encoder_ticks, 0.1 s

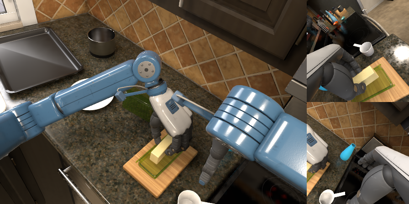R joints 100 29 -85 125 66 -97 94, 603 1 1216, 0 0 -100, 100 0 0, 136, tips 21 -15 175, 30 148 177, 6 149 178, -18 150 173, -40 147 146. L joints 37 38 -27 109 82 -94 -40, 633 190 1026, 0 1 -100, -5 100 1, 27, tips 22 -43 176, 30 -91 178, 6 -91 177, -18 -89 172, -39 -90 155. Torso joints 458. Camera 210 -64 1719, 55 43 -71, 69 -72 10
3186,2382,1084,3475,2797,947,3112,136,21,-15,175,30,148,177,6,149,178,-18,150,173,-40,147,146,2473,2480,1743,3289,2982,980,1588,27,22,-43,176,30,-91,178,6,-91,177,-18,-89,172,-39,-90,155,458

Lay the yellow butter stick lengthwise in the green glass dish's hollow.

3186,2382,1084,3476,2797,947,3112,136,21,-15,175,30,148,177,6,149,178,-18,150,173,-40,147,146,2476,2472,1734,3280,2986,978,1563,12,22,-53,174,30,-85,176,6,-89,176,-18,-88,172,-39,-90,155,458
